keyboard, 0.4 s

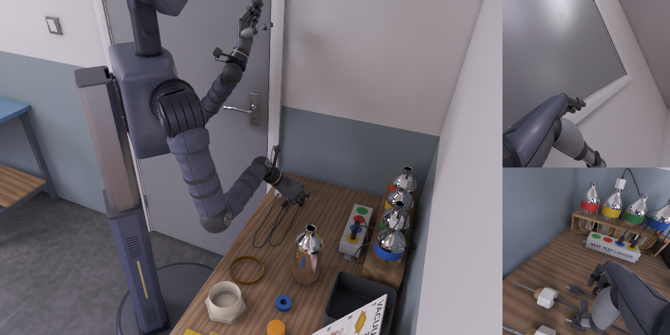R 168 934 1153, 18 91 38, 90 1 -43, 16, tips 17 25 106, 17 69 108, 6 44 75, -10 40 66, -21 39 59. L 38 293 1315, 77 -64 -4, 34 47 -82, 96, tips 15 12 123, 21 -106 124, 4 -106 125, -13 -107 122, -28 -104 102. Base. Camera 987, 0 57 82, 100 0 0

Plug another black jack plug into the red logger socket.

R> d23 f30 w9 x1
